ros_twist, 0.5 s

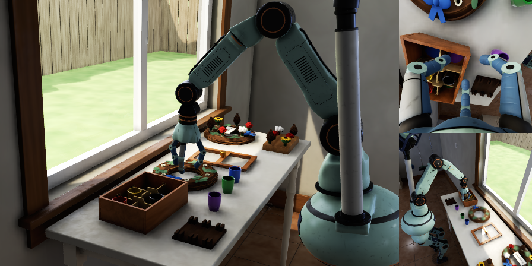R 447 38 139, 3 -2 -100, -95 31 -3, 63, tips 0 -40 147, 34 19 147, -34 20 147. Base. Camera -176 1378 716, 38 -88 -30, -91 -41 4

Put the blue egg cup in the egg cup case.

twist: {linear: {x: -0.085, y: -0.241, z: 0.002}, angular: {x: 0.04, y: 0.00, z: -0.69}}
gripper: {position: 0.063}
thumb: {thumb_x: 0.000, thumb_y: 0.000, thumb_z: 0.000}
index: {index_x: 0.000, index_y: 0.000, index_z: 0.000}
middle: {middle_x: 0.000, middle_y: 0.000, middle_z: 0.000}
cmd_vel: {linear: {x: 0.000, y: 0.000}, angular: {z: 0.000}}
